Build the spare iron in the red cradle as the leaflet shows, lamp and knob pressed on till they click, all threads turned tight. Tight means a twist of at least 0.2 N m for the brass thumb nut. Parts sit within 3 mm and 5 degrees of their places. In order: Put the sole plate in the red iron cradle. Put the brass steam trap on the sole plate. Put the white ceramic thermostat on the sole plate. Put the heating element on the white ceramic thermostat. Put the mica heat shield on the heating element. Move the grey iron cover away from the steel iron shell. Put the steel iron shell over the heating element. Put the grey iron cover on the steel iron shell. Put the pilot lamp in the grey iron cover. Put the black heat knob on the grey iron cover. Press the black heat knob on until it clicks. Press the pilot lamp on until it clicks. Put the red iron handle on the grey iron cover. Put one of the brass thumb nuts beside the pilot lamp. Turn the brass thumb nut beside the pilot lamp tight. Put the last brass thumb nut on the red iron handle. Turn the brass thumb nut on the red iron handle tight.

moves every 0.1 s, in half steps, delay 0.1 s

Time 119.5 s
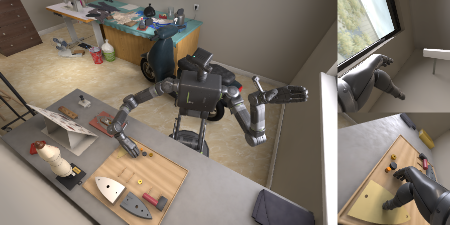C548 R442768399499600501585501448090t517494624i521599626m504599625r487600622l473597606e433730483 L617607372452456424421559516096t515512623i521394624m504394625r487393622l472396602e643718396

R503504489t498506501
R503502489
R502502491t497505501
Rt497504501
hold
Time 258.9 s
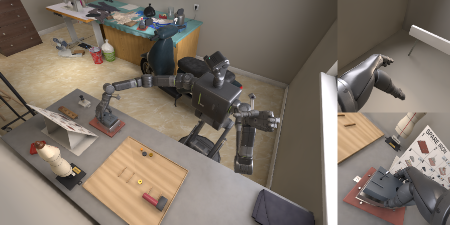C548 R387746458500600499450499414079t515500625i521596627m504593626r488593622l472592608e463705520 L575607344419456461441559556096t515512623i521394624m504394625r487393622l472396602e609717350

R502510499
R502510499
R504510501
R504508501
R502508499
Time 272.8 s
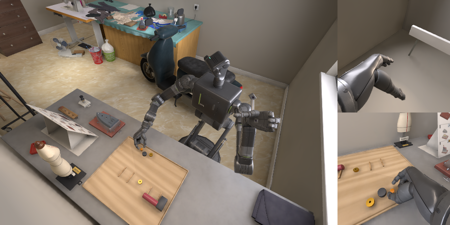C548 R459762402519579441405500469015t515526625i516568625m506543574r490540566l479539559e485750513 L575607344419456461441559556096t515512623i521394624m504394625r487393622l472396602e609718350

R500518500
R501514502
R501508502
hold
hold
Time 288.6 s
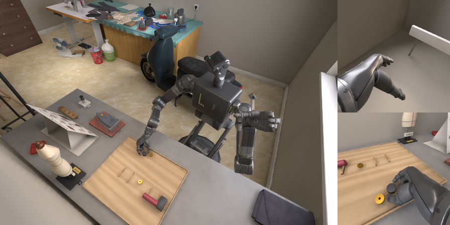C548 R464768395519579442405500470025t515519625i515575626m507543574r490540566l479539560e487753506 L575607344419456461441559556096t515512623i521394624m504394625r487393622l472396602e610718351

Rt500505500i500495500
Rt500505500i500495500
Rt500505500i500495500
Rt500501500i500499500
Rt500506498i501493498m500500499r500500499l500500499
Rt501513496i502487496m500500497r500500497l500500497
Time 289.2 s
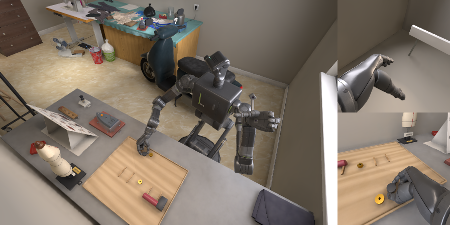C548 R464768395519579442405500470016t515525625i515570626m507543574r490540566l479539560e487753506 L575607344419456461441559556096t515512623i521394624m504394625r487393622l472396602e610718351

Rt501518495i502482495l501500497
Rm500500497r500500497
Rm500500497r500500497l501501497
Rm500500497
Rm500500497r500500497
Rm500500497r499500497l500500498
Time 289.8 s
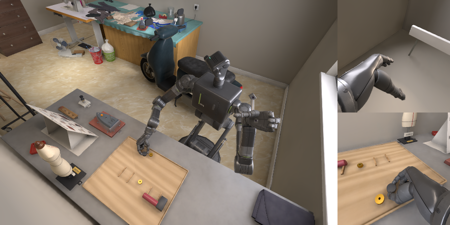C548 R464768395519579442405500470014t515526624i515567625m507543569r491540561l479540555e487753506 L575607344419456461441559556096t515512623i521394624m504394625r487393622l472396602e610718351

hold
R500488500m500500497r500501497l500500498
R500472500
R499444502e479480493
R496418507m500501498r499501499l500501499e469470492
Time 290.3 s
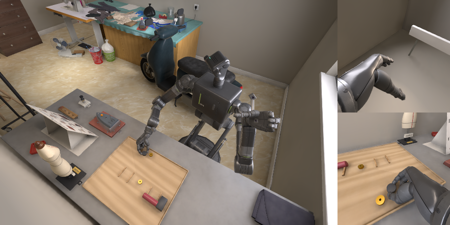C548 R464765395519579442405500470014t515526624i515567625m507543565r491541557l479540552e487752506 L575607344419456461441559556096t515512623i521394624m504394625r487393622l472396602e610718351

R479408523
R456416544500502500500
R435432562500504500500m500501499r500501499l500501499
R423446574
R420456577500504500500
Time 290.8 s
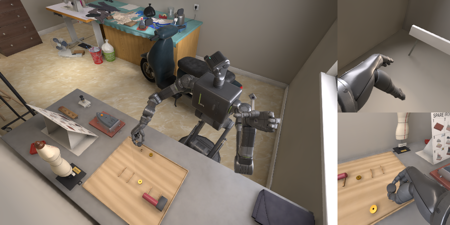C548 R455746403517579441404500472015t515526624i515567625m507545563r490542556l478541551e479744509 L575607343419456461441559556096t515512623i521394624m504394625r487393622l472396602e609718351

R418462577500504500500
R418462577500506500500e485454563
R418462577
R418460577500506500500
R418462577
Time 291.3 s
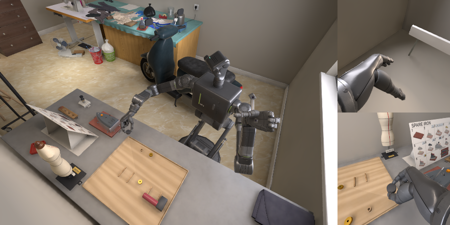C548 R434737422516579441403500475015t515526624i515567625m507545562r490542556l478542551e475733524 L575607344419456461441559556096t515512623i521394624m504394625r487393622l472396602e610718351

R418462577500506500500
R420462577
R420462577500506500500
R420462577
R419462575500506500500
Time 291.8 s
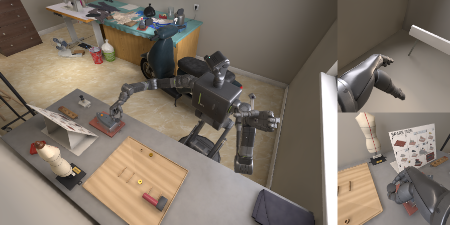C548 R413729440513579440402501479015t515526624i515567625m507545562r490542556l478542551e473724533 L575607344419456461441559556096t515512623i521394624m504394625r487393622l472396602e610718351

R419462575
R420464577501506502500
R420468577501506502500
R423490574
R431524565500504500500
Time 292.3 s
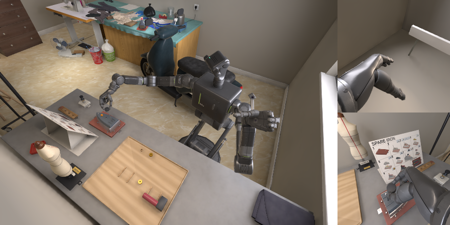C548 R392721459511579439401500483015t515526624i515567625m507545562r490542556l478542551e470717534 L575607344419456461441559556096t515512623i521394624m504394625r487393622l472396602e610718351

R447564548500504500500
R470590527
R490594509
R501578502
R504548499
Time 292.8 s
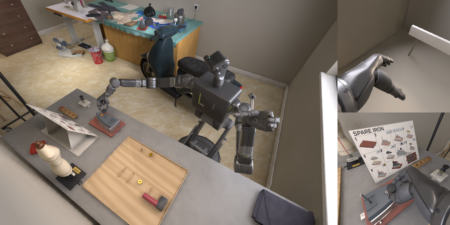C548 R383739468510579439401501484015t515526624i515567625m507545562r490542556l478542551e471720532 L574607344419456461441559556096t515512623i521394624m504394625r487393622l472396602e610718351

R504520501
hold
hold
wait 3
R504496499
hold
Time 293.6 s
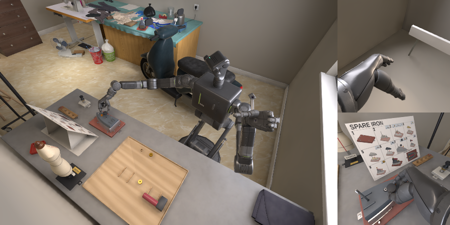C548 R383743468510579439401501485015t515526624i515567625m507545562r490542556l478542551e472723532 L575607344419456461441559556096t515512623i521394624m504394625r487393622l472396602e610718351

hold
R502496499
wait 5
R504498484498500501500
R506500471496500499500
R507506465
R504508472
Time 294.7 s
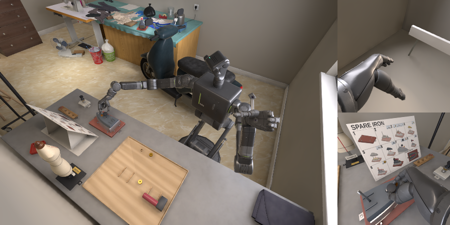C548 R383744465510578438401501485015t515526624i515567625m507545562r490542556l478542551e472724531 L575607344419456461441559556096t515512623i521394624m504394625r487393622l472396602e610718351

R504506484
hold
R504498499
hold
hold
R502498499
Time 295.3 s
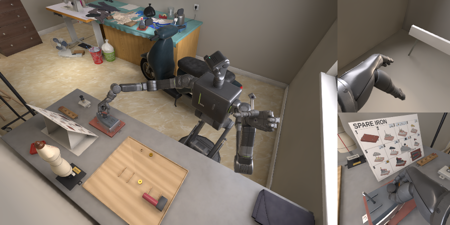C548 R384745461510578438401501485015t515526624i515567625m507545562r490542556l478542551e472725529 L574607344419456461441559556096t515512623i521394624m504394625r487393622l472396602e610718351

R504502499
R504508499
R504510501
R502508501
hold
hold
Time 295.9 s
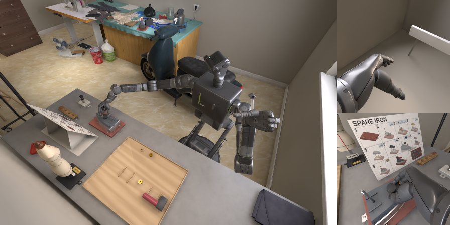C548 R384748461510578438401501485015t515526624i515567625m507545562r490542556l478542551e472726529 L574607344419456461441559556096t515512623i521394624m504394625r487393622l472396602e610718351

hold
Rt501510498i501490498
Rt500502500i500498500
Rt500499500i500501500
Rt500498500i500501500
Rt500498500i500502500
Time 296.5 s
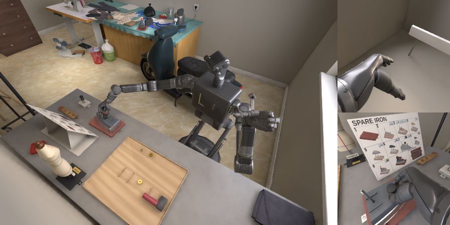C548 R384748461510578438401501485018t515524625i515569625m507545562r490542556l478542551e472726529 L575607344419456461441559556096t515512623i521394624m504394625r487393622l472396602e610718351

Rt500498500i500502500
Rt500496500i500505500m500499503r500499502l500499502
Rt500496500m500498507r500499504l500499503
Rm500499508l501498506
Rm500499507r500499506l500499504
Rm499500505r500499505
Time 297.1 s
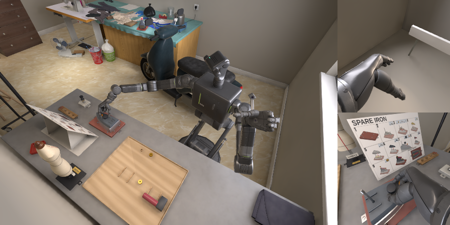C548 R384748461510578438401501485024t515520624i514574625m507543568r490541559l478540554e472726529 L574607344419456461441559556096t515512623i521394624m504394625r487393622l472396602e610718351

Rr500499504l500500502
Rm500500502
Rr500500502
Rl501500502
hold
R502480499
R502458499l500499501
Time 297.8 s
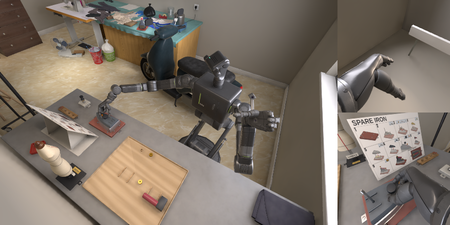C548 R384748461510578438401501485025t515519624i515575626m507543574r490540566l479540559e472726529 L574607344419456461441559556096t515512623i521394624m504394625r487393622l472396602e610718351

R502444499
R504448501499500498500e493478506
R504464499
hold
R504494499
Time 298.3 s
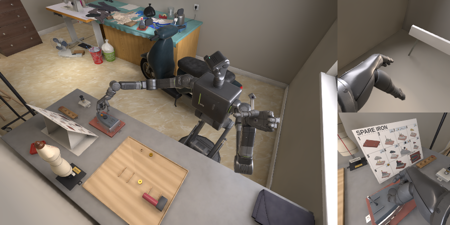C548 R384738461511577438401501485025t515519624i515575626m507543574r490540566l478539560e470722529 L575607344419456461441559556096t515512623i521394624m504394625r487393622l472396602e609718350

hold
hold
Rt502501500i500502500m500500501
Rt524513499i501511500m499501512r500499503
Rt547533488i504541492m497520541r499505528l500499509
Rt551553472i507555481m497569549r495541553l494516537
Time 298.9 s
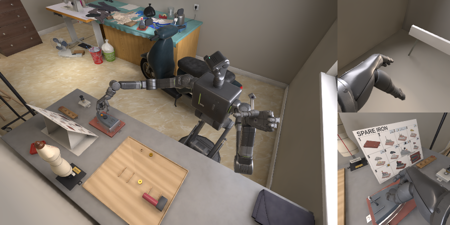C548 R384738461511577438401502485022t527525625i515581626m506543581r490539568l478539560e470722529 L574607344419456461441559556096t515512623i521394624m504394625r487393622l472396602e609718350

Rt528564457i508553474m498602520r492593536l483556541
Rt495558458i509530480m500587493r492599505l478580518
Rt485537472i506513489r498568480l484565495
Rt490515488i503502498m501512491r500520487l495526490
Rt497498502i496484514m500487509r501501499l501507494
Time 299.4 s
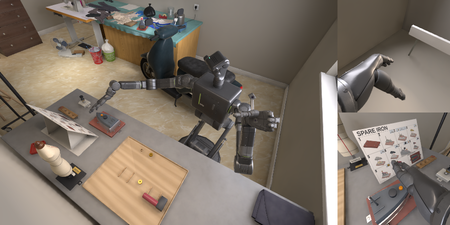C548 R384738461511577438401502485027t559602575i526641600m504647609r482641602l458614593e470722529 L574607344419456461441559556096t515512623i521394624m504394625r487393622l472396602e609718350

Rt497481512i491452527m500443517r502467518l503487508
Rt487467514i491422525m501406492r505419508l509452509
Rt475456506i496424511m502414459r507405470l516426484
Rt470459495i499453500m502452453r506433449l515440463
Rt477471494i500483497m501487472r503476455l511472460
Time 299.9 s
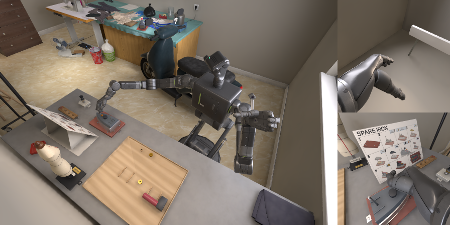C548 R384738461511577438401502485000t540567587i517561628m505548594r488549597l469551594e470722529 L574607344419456461441559556096t515512623i521394624m504394625r487393622l472396602e609718350

Rt488486496i500497499m501498492r501498482l505495481
Rt495496498i501496499m500499495r500500495l501499494
R502496499501500504500t498498499i501496499m500500496l501500496
R504498499507496510500t498498499
R504500499515494517500
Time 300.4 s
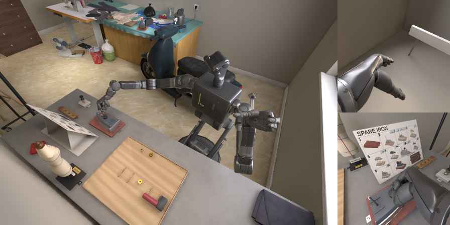C548 R384738461510578438401500485000t523545581i517549625m506544575r490540566l478539561e471722529 L574607344419456461441559556096t515512623i521394624m504394625r487393622l472396602e609718350

R505500496521490521500
R507500496524490524500t499500499
R507502496525488528500
R507502496525488528500
R507504496525488528500
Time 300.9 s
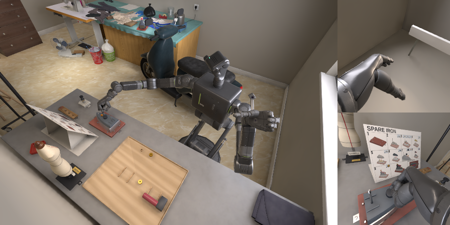C548 R384740461498589454405484475000t521544580i518548625m506544575r490540566l478539560e471722531 L575607344419456461441559556096t515512623i521394624m504394625r487393622l472396602e609718350

R507502496525488528500
R507504496525488528500
R505504496524488526500
R505506496521490521500
R506508498515492517500
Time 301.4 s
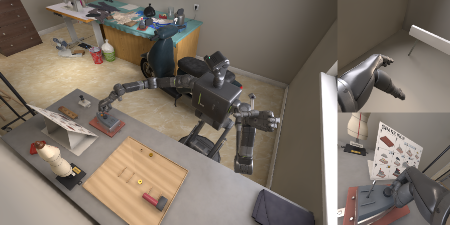C548 R384741461480594472413470460000t521544580i518548625m506544575r490540566l478539560e472722534 L575607344419456461441559556096t515512623i521394624m504394625r487393622l472396602e609718350

R504512499507496510500
R504514501
R502508499
R504500499500500500500
hold
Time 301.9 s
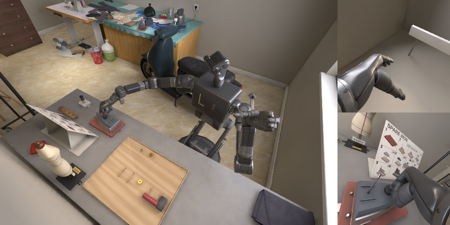C548 R384744461475594476416467457000t521544580i518548625m506544575r490540566l478539560e473722535 L575607344419456461441559556096t515512623i521394624m504394625r487393622l472396602e609718350

hold
R502498501
R502502501
R502508501
R502510499
R502512499
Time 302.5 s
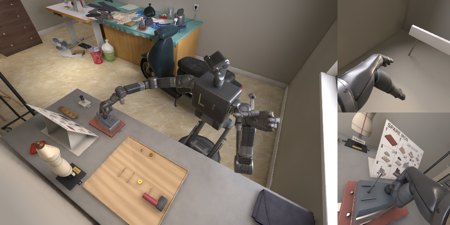C548 R384745461475594476416467457000t521544580i518548625m506544575r490540566l478539560e473723535 L575607344419456461441559556096t515512623i521394624m504394625r487393622l472396602e609718350

R502516499
R502520499
R502524499i499499500
R502526499
hold
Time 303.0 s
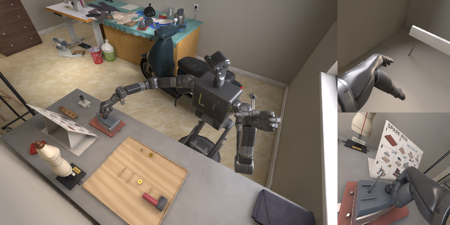C548 R385746461474593475417465457000t521544580i517549625m506544575r490540566l478539560e474723535 L575607344419456461441559556096t515512623i521394624m504394625r487393622l472396602e609718350

R500526500i500497499
Ri500497499
hold
Ri500496499
R500528500
R500532500i500496498
R500536500
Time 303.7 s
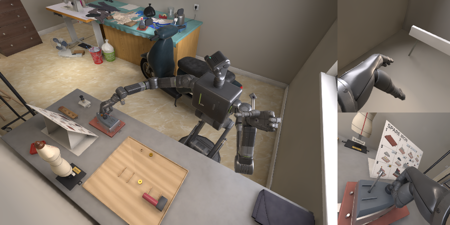C548 R384746460473593474417464457000t521544580i517549625m506544575r490540566l478539560e474724535 L575607344419456461441559556096t515512623i521394624m504394625r487393622l472396602e609718350

R502538499i500498499
R502540499i500497499
R502542499
R500544500i500498499
R500546500
hold
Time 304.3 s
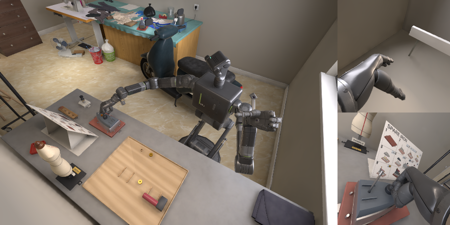C548 R384746460472592474417463457000t521544580i517548624m506544575r490540566l478539560e474724536 L576607344419456461441558556096t515512623i521394624m504394625r487393622l472396602e609718351

hold
R499524498
R496504501
R480492510506500492500
R464484521506500492500
R459486524505500495500i499502501
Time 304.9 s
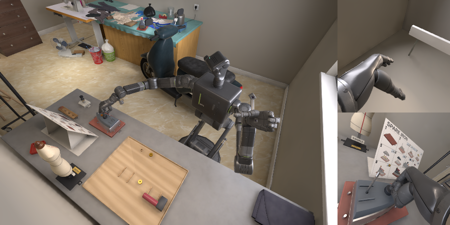C548 R382745462476594477416468456000t521543580i518544623m506544575r490540566l478539560e473723534 L575607344419456461441559556096t515512623i521394624m504394625r487393622l472396602e609718350

R465492522503500497500i499503501
R481500514i499504501
R493500506502500499500i500502501
hold
hold
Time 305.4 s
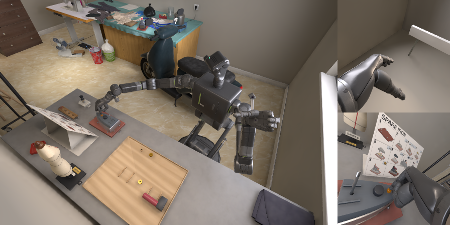C548 R376745465478595479415471456000t521544580i518546624m506544575r490540566l478539560e470721529 L574607344419456461441559556096t515512623i521394624m504394625r487393622l472396602e609717350

hold
R507500502497500505500
R507502504496500507500
R507502504495500505500
hold
hold
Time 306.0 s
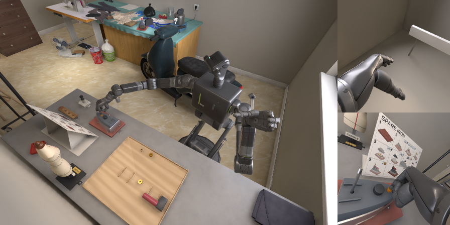C548 R376746466475594477416467456000t521544580i518548624m506544575r490540566l478539560e471722532 L575607344419456461441559556096t515512623i521394624m504394625r487393622l472396602e609717350

hold
R502500499
R502506499
R504512499
R504514499
R504518501
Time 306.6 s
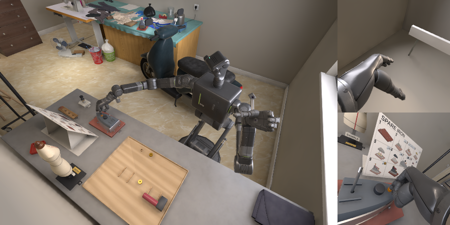C548 R376746466475594476416467457000t521544580i518548624m506544575r490540566l478539560e472722532 L575607344419456461441559556096t515512623i521394624m504394625r487393622l472396602e609717350

R502524499
R502528499i499500500
R502532499i500499500
Ri500499500
R500532500
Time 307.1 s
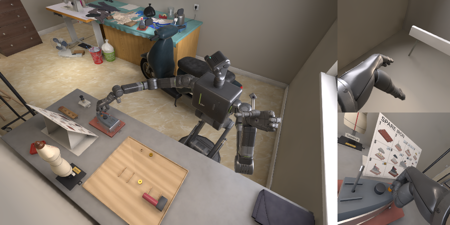C548 R377747466474593475417465457000t521544580i517549625m506544575r490540566l478539560e472723532 L576607344419456461441559556096t515512623i521394624m504394625r487393622l472396602e610718351

Ri500498499
hold
Ri499500500
R498500501500500500500
R498492501503500497500
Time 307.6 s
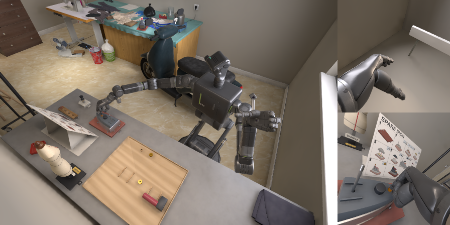C548 R376747466473593475417465457000t521544580i517547624m506544575r490540566l478539560e472723532 L576607344419456461441559556096t515512623i521394624m504394625r487393622l472396602e609718350

R498484501i500499500
R502468499503500497500
R504454499
R504462499
hold
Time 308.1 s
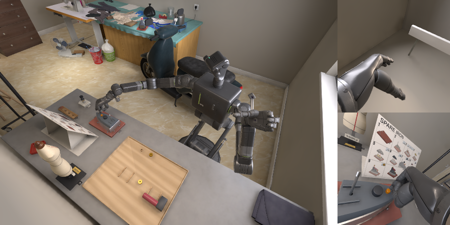C548 R376742466475594477416467456000t521544580i517547624m506544575r490540566l478539560e471721532 L574607344419456461441559556096t515512623i521394624m504394625r487393622l472396602e609717350

Ri500501500
hold
hold
Rt500500502i500503501
Rt499498517i499517504m500501511
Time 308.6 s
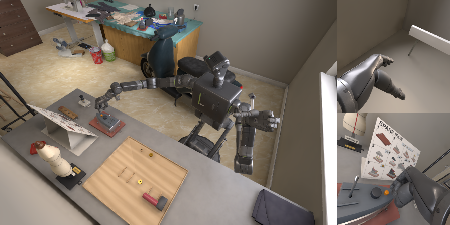C548 R376741466475594477416467456000t521544580i517548624m506544575r490540566l478539560e471720531 L574607344419456461441559556096t515512623i521394624m504394625r487393622l472396602e609717350

Rt497482538i500538504m499511532
Rt495454541i502549500m499541547
Rt496449527i506541496m500555538l501500500
Ri506524495m501546520
Rt499481498i505510497m501529503
